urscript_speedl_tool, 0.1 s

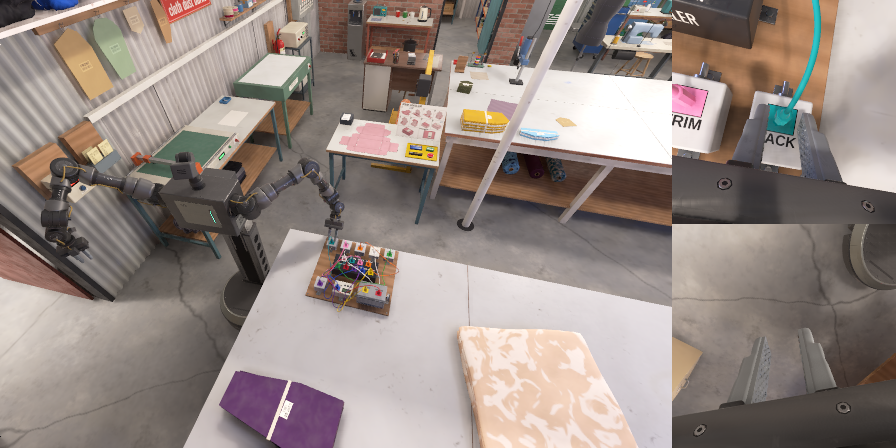R -1274 1219 849, 1 100 -1, 84 0 55, 27. L -38 1430 1134, -15 80 -57, -97 0 26, 27. Base. Camera 2391, -1 75 66, 100 1 0

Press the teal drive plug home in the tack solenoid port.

speedl(in_tool([0.000, 0.000, 0.000, 0.00, 0.00, 0.00]), a=5) # right
rq_move(193) # right
speedl(in_tool([0.000, 0.000, 0.000, 0.00, 0.00, 0.00]), a=5) # left
rq_move(191) # left
set_base([0.000, 0.000, 0.00])
